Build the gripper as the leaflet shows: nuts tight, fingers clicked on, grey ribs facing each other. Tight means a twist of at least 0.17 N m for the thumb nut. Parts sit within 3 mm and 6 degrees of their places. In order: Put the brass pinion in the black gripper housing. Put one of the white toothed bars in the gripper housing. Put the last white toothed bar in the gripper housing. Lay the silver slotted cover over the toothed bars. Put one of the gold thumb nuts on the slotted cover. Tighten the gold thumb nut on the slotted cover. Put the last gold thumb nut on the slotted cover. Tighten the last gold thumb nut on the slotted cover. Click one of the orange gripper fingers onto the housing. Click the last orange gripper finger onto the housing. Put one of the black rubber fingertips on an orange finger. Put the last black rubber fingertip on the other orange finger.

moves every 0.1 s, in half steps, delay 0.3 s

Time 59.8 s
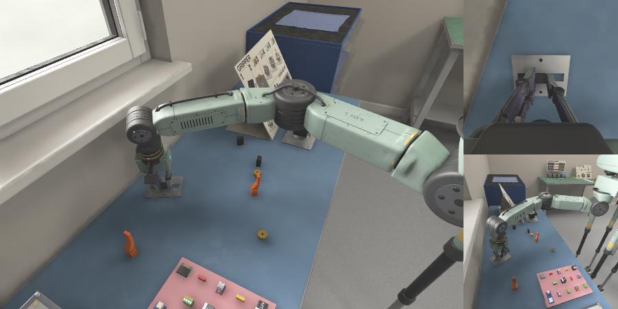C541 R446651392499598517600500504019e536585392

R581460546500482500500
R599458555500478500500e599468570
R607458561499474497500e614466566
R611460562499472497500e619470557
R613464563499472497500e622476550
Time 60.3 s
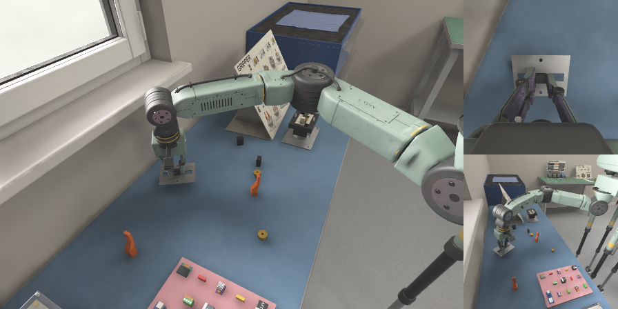C541 R461641401496598518599501516019e553578405

R613466563499470497500e622484541
R611466562499468497500e624486531
R611468562499468497500e621490521
R613468563501468498500e627490512
R613470563500468500500e623494505
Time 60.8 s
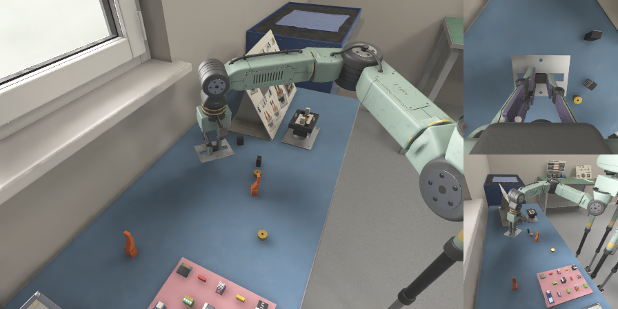C541 R490631416492598516591500541019e584572417

R611470562498468499500e618496496
R611472562499468497500
R614472564501468498500
R613474563500470500500
R613478563500472500500e595510474
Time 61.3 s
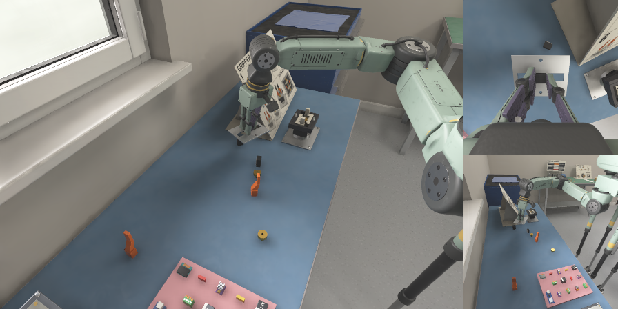C541 R518624432488598513576500565019e615571418

R611482562501472498500e586504470
R613486563501472498500e579512470
R610492560499474497500e570518470
R596504552498480499500e556516473
R572514540500486500500
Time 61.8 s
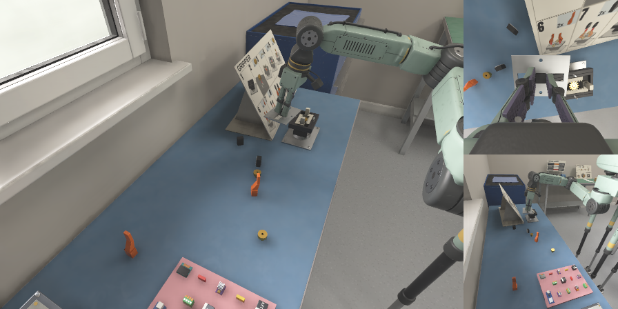C541 R547618448485598510556500583019e640574411

R548526526501490498500
R528530516501492498500
R512522507
hold
hold
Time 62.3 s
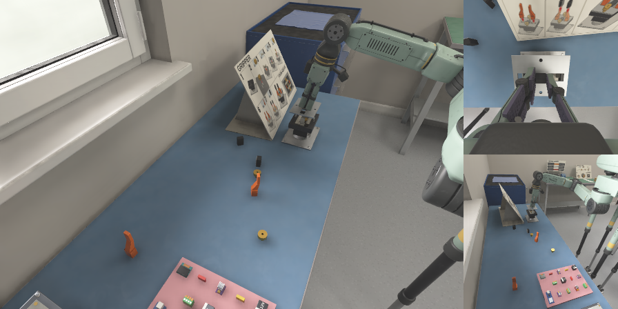C541 R564623457485599508545500589019e650579406

hold
hold
R497508501
R495516502502500501500
R497518503
R500514500
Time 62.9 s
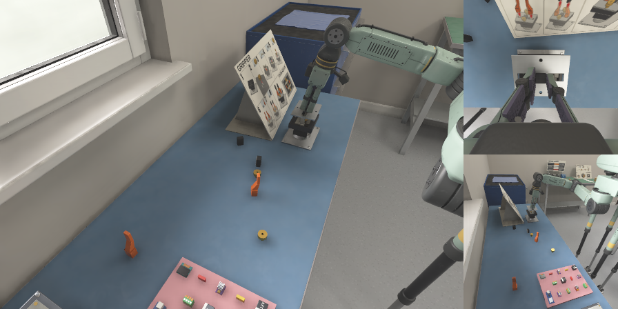C541 R565624457485599508545500589019e650580406

R501516498
R500520500
R500528500
R500534500
R498540499
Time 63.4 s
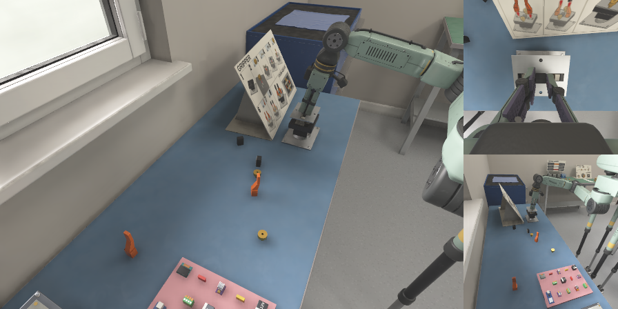C541 R564627457484598508545500589019e650582406

R498544499
Re503508499
R500504500
hold
hold
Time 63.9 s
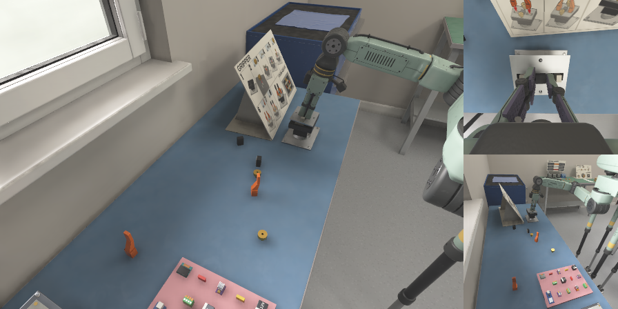C541 R564633457485599508545499589020e650585406

R500502500500500500510
R500502500500500500506
hold
hold
R498498499
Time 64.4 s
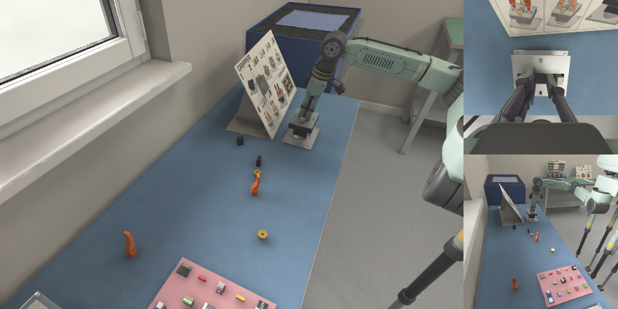C541 R564633457485598508545500589022e650585406

R498484499
R495468496500498500500
R483468489500492500500
R463480479499486497500e475484514
R438498462498476495500e461486521
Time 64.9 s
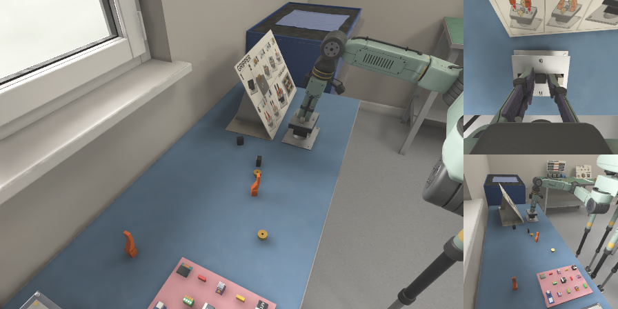C541 R564631457485598508545500590026e650584407

R419510444498466495500e448492527
R411520427499458493500e440504530
R410524418499452491520e432502531
R412528413499450491500e428504529
R415532407499448491500e422506527
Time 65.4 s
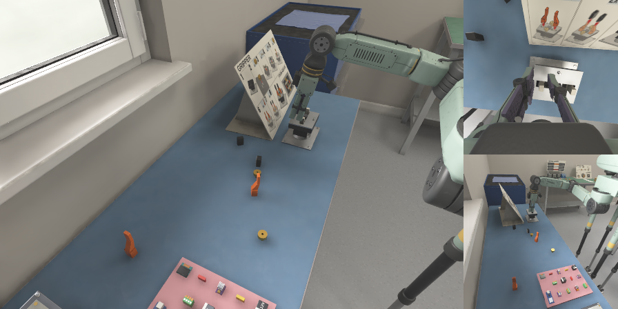C541 R550629448486599504526500597026e639581412

R424532405499448491500e426506522
R429534398499448491500e425510519
R438534397501454492500e425508515
R445536400502458494500e426510511
R461534420502468496500e441510506
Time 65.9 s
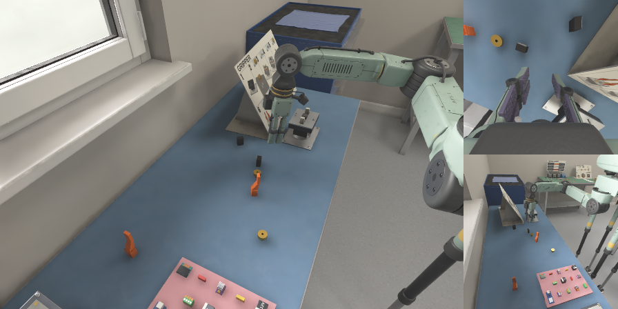C541 R529637424495600499480500598046e620583419

R475528440502478496500
R489518468
hold
R500500500497500501500
hold
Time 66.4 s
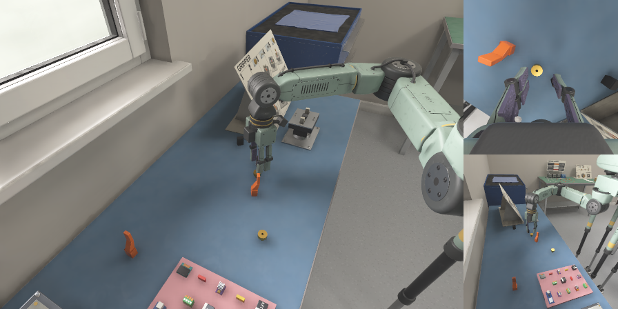C541 R518645404500600501453500588046e606584420

hold
hold
hold
R502510501
R502520501502500501489
R502524501
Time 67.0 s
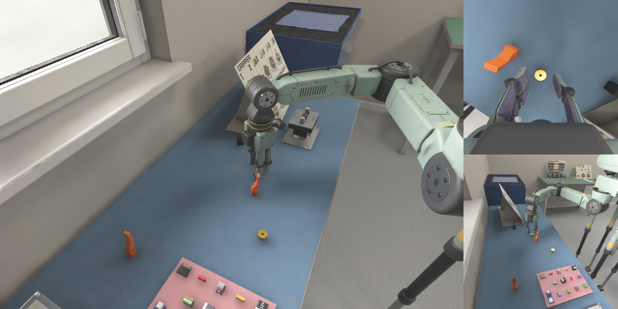C541 R518645403500600500453500588046e606585420

R500522500
R500516500
R500512500
hold
hold
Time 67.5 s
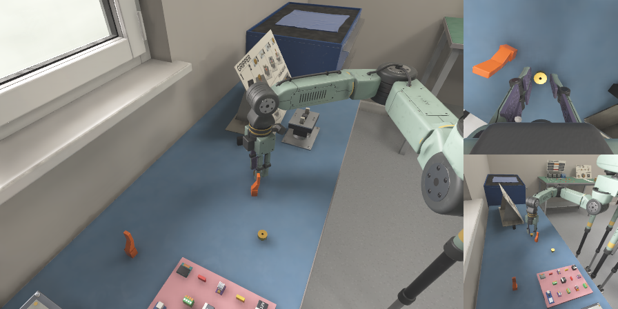C541 R518650403500600500453500588035e607588420

hold
R500500500501500498465
hold
hold
hold
hold
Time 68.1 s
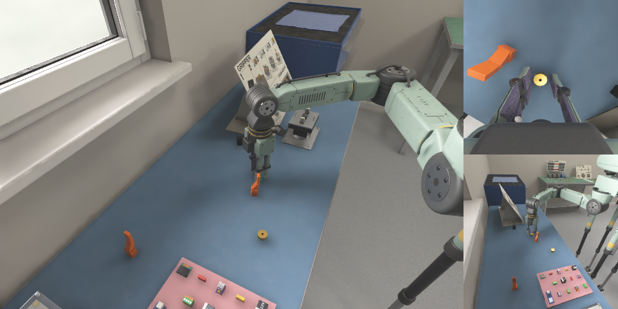C541 R518651403500600501453500588030e606588420

hold
hold
hold
hold
hold
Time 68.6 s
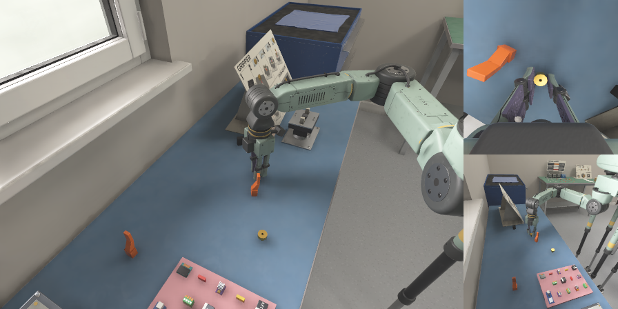C541 R518651403500600501453500588022e606588420

R501476503500492500500
R506450507500484500500e507472499
R515436521500470500500e520468497
R526438537498458499500e532470496
R540442561498440499500e548478494
R552444584500424500500e558484491
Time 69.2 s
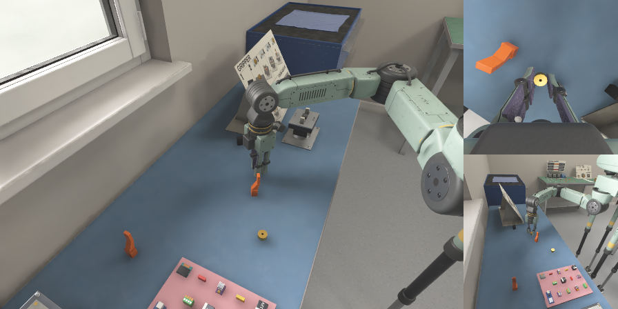C541 R519644404500600501446499584022e608584420

R564450597500414500500e563492489
R567458601500408500500e557498488
R567464601501406498500e548500489
R567468605503404499500e539500490
R571472607501404498500e537496489
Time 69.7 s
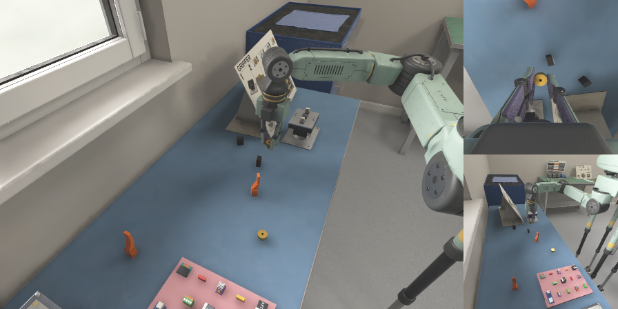C541 R531630423499600500408500538022e622580418

R569478606500408500500e531472487
R565484600502418501500e527468487
R557492588503434499500
R538508561503454499500
R524518538503470499500
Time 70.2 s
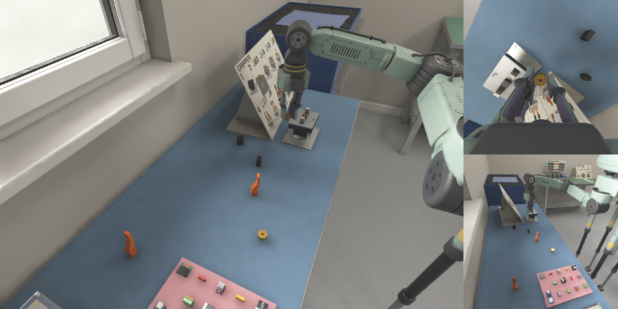C541 R549623450500600499409499458022e631577415

R510516517502484501500
hold
hold
hold
hold
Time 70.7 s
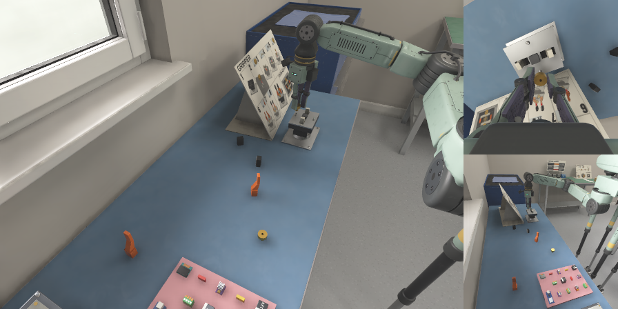C541 R556625461500600500426500433022e632579415

R498508499498500499500
R498516499
R500520500
R500516500
R500512500
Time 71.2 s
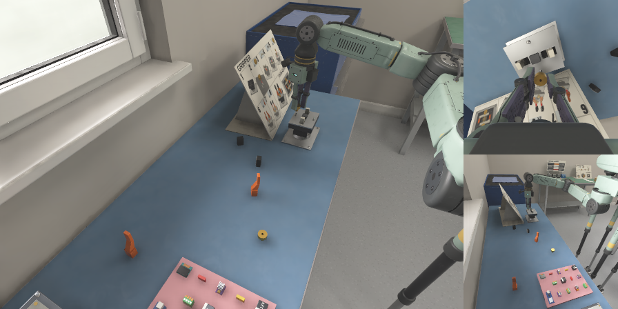C541 R556626461500600500426500433022e632580415

R500512500
R500510500
hold
hold
R498500499500548500504e497490501
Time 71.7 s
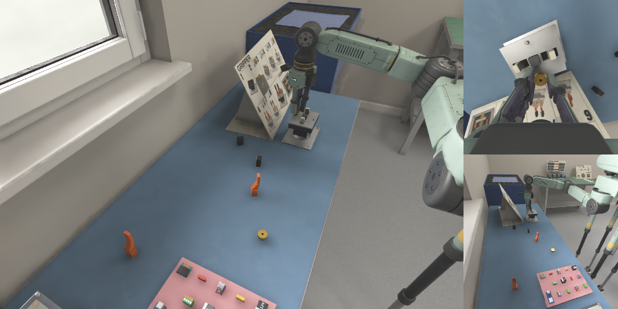C541 R556630461500600500426500433022e633582415

R498500499500596500500
R498502499500620500500e501486498
R498502499500622500500
R498502499500622500500
R498502499500624500500e497492501
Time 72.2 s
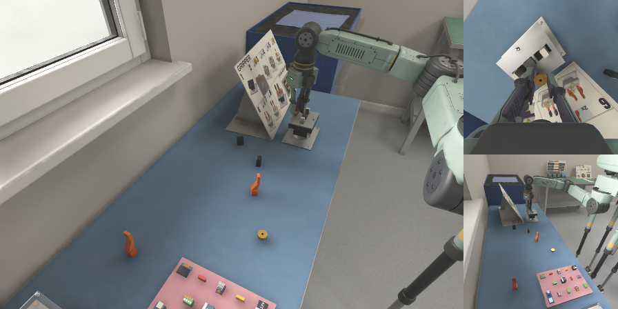C541 R556630461500600500402500480022e633580415

R498502499500624500500
R500502500500620500500e501488498
R500502500500620500500
R500502500500624500500e501488498
R500502500500624500500
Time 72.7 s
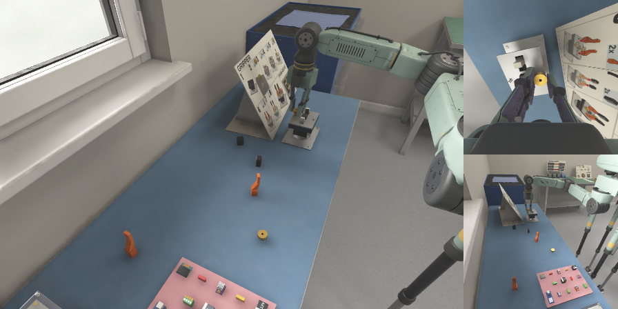C541 R556630461500600500436500577022e633578414

R500502500500622500500e501488498
R500502500500624500500e502484496
R500502500500622500500
R500502500500624500500e502486496
R500502500500622500500
